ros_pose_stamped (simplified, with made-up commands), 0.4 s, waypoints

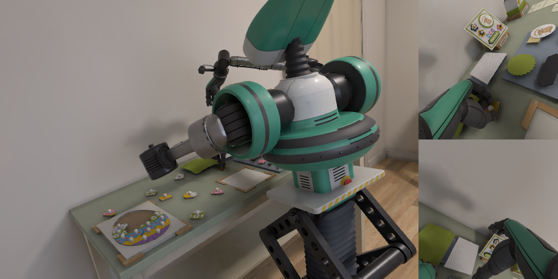R 603 -48 1122, 0 0 -100, 100 0 0, 96, tips 15 -12 123, 21 106 124, 4 106 125, -13 107 122, -28 104 102. L 501 23 873, 0 0 -100, -94 34 0, 13, tips 15 -33 125, 24 -61 126, 6 -61 125, -10 -41 66, -22 -39 59. Base. Camera -553 618 1354, 85 -44 -28, -50 -85 -17
right_pose: {position: {x: 0.6033, y: -0.0477, z: 1.1224}, orientation: {x: -0.707, y: -0.707, z: 0.000, w: 0.000}}
right_gripper: {position: 0.0960}
right_thumb: {thumb_x: 0.0150, thumb_y: -0.0120, thumb_z: 0.1231}
right_index: {index_x: 0.0211, index_y: 0.1056, index_z: 0.1242}
right_middle: {middle_x: 0.0040, middle_y: 0.1063, middle_z: 0.1253}
right_ring: {ring_x: -0.0125, ring_y: 0.1067, ring_z: 0.1216}
right_little: {little_x: -0.0281, little_y: 0.1044, little_z: 0.1022}
left_pose: {position: {x: 0.5014, y: 0.0231, z: 0.8728}, orientation: {x: 0.574, y: -0.819, z: 0.000, w: 0.001}}
left_gripper: {position: 0.0128}
left_thumb: {thumb_x: 0.0153, thumb_y: -0.0329, thumb_z: 0.1246}
left_index: {index_x: 0.0237, index_y: -0.0606, index_z: 0.1257}
left_middle: {middle_x: 0.0062, middle_y: -0.0608, middle_z: 0.1250}
left_ring: {ring_x: -0.0099, ring_y: -0.0407, ring_z: 0.0656}
left_little: {little_x: -0.0216, little_y: -0.0389, little_z: 0.0590}
base: {forward: 0.0000, left: 0.0000, turn_left: 0.000}

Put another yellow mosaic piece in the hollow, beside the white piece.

right_pose: {position: {x: 0.6036, y: -0.0476, z: 1.1222}, orientation: {x: -0.707, y: -0.707, z: 0.000, w: 0.000}}
left_pose: {position: {x: 0.5010, y: 0.0232, z: 0.8713}, orientation: {x: 0.573, y: -0.819, z: -0.001, w: 0.002}}
left_gripper: {position: 0.0025}
left_thumb: {thumb_x: 0.0152, thumb_y: -0.0393, thumb_z: 0.1226}
left_index: {index_x: 0.0236, index_y: -0.0560, index_z: 0.1246}
left_middle: {middle_x: 0.0062, middle_y: -0.0579, middle_z: 0.1246}
left_ring: {ring_x: -0.0099, ring_y: -0.0407, ring_z: 0.0631}
left_little: {little_x: -0.0211, little_y: -0.0392, little_z: 0.0584}
base: {forward: 0.0000, left: 0.0001, turn_left: 0.000}
